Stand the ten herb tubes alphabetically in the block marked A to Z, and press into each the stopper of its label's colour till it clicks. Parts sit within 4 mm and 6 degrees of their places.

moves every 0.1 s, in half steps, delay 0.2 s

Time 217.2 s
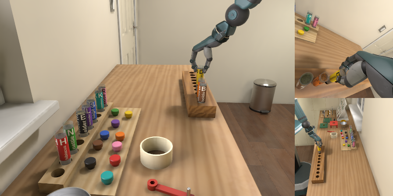C523 R552561464500600500428500569019t516531624i524564625m506565625e613438410

R500532498
R500534498t500517494
R500532498
R502522499
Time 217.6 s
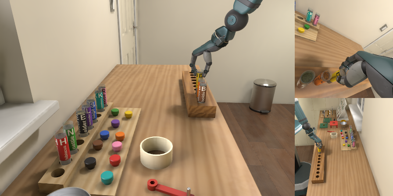C523 R552567464501600500428501569019t516531624i524564625m506565625e609441414

R502510499
hold
hold
R500502500500500500500
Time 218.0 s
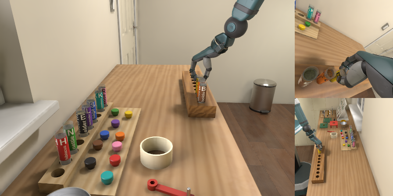C523 R553571463500600500428500569019t515530624i524564625m506565625e608442416

hold
Rt501513496i499493498m500493497
Rt500504499i500498499m500498499
Rt500499500i500501500m500501500
Rt500497500i500503500m500503500
R500498500t500496500i500505500m500505500
R500488500t500492500i499509500m500508500
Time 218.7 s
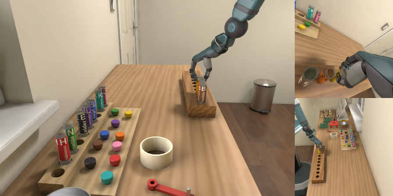C523 R553571463500600500428500569023t515528624i524566625m506566625e608442416

R500474500i499506500
R500458500m500503500
R495448497
R472458481500492500500
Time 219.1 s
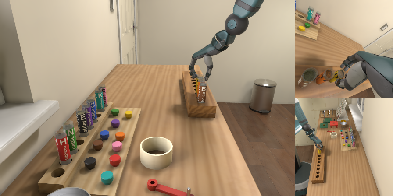C523 R553566463500600500428500569037t515521624i524573625m506574625e611440412

R447474464500484500500
R424486450500478500500
R411494441500476500500
R408498436500476500500
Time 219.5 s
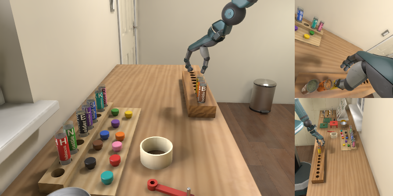C523 R541559455500600500420500560038t515520624i523573625m506574625e612438408

R407500434500476500500
R406500432500476502500
R406502432500478502500
R406502432500480502500
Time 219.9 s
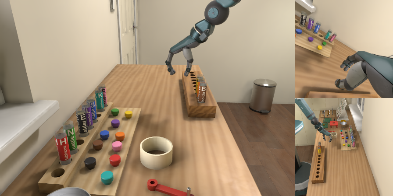C523 R524559444501600500411500547038t515520624i523573625m506574625e603441406

R406502432498480500500
R405502434500480500500
R405504434500482502500
R407504432500484502500
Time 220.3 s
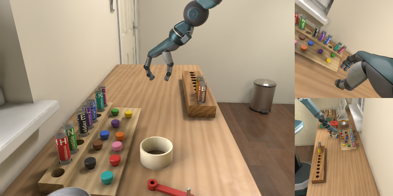C523 R502559429501600500405501531038t515520624i523573625m506574625e593446403

R407502432500484502500
R407502434500484502500
R409504435500486502500
R409504435500486502500
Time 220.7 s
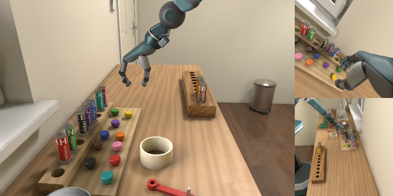C523 R485560417501600500402501521038t515520624i523573625m506574625e582453400

R409504435500486502500
R408506436500488502500
R412506439500488502500
R423508446500490502500
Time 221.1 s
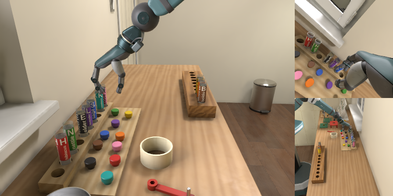C523 R463561402501600500401501510038t515520624i523573625m506574625e570464396

R435508453500492502500
R455510466
R472510481500498502500
R488506491
